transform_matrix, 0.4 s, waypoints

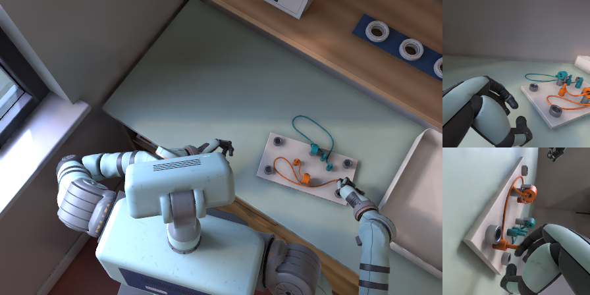R 374 -388 52, 67 -22 -71, 39 92 7, 8, tips 14 25 90, 15 53 91, 6 37 62. L 343 -27 77, -9 -78 -62, -99 11 0, 8, tips 15 -25 90, 15 -54 92, 6 -36 62. Base. Camera -49 -103 1342, 32 8 -95, 27 -96 1
right matrix: -0.636 0.387 0.668 0.374 0.324 0.919 -0.224 -0.388 -0.701 0.074 -0.710 0.052; gripper: 0.008; thumb: 0.014 0.025 0.090; index: 0.015 0.053 0.091; middle: 0.006 0.037 0.062
left matrix: -0.065 -0.994 -0.086 0.343 -0.613 0.108 -0.782 -0.027 0.787 0.002 -0.617 0.077; gripper: 0.008; thumb: 0.015 -0.025 0.090; index: 0.015 -0.054 0.092; middle: 0.006 -0.036 0.062
base: 0.000 0.000 0.000

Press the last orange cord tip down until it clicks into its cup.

right matrix: -0.639 0.388 0.664 0.375 0.322 0.919 -0.226 -0.389 -0.698 0.069 -0.713 0.041; thumb: 0.015 0.025 0.091; index: 0.015 0.054 0.092
left matrix: -0.064 -0.994 -0.087 0.343 -0.614 0.108 -0.782 -0.026 0.787 0.003 -0.617 0.077; thumb: 0.014 -0.024 0.090
